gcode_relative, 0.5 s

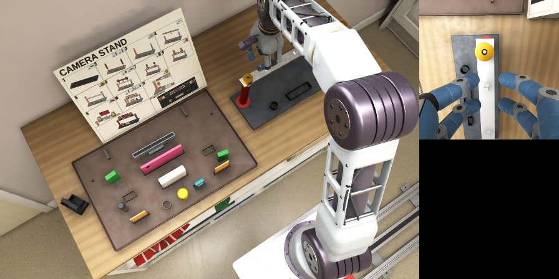R 813 -164 234, 0 0 -100, 100 0 0, 23, tips 18 -19 146, 18 20 146, -18 20 146, -18 -19 146. Camera 418 272 1097, 29 -19 -94, -54 -84 0

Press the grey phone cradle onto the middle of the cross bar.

G91 G1 X3.6 Y143.4 Z-37.3 A0.3 B0.1 C-0.5 S25.5
M100 (thumb) 0.0 -1.8 0.3
M100 (index) 0.0 1.1 1.1
M100 (middle) 0.0 1.2 1.1
M100 (ring) 0.0 -1.9 0.8
